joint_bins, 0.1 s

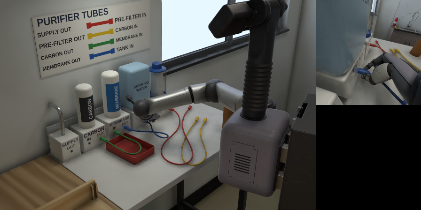R joints 83 46 82 83 -140 -98 167, 596 -332 41, 57 -26 -78, -41 -91 0, 2, tips 9 28 104, 14 48 106, 5 38 52, -9 36 46. Torso joints 744. Base. Camera -151 869 767, 45 -79 -42, -87 -49 -1

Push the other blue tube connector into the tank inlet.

128 128 128 128 127 129 130 2 126 114 133 125 142 134 128 128 128 128 128 128 128 128 128 128
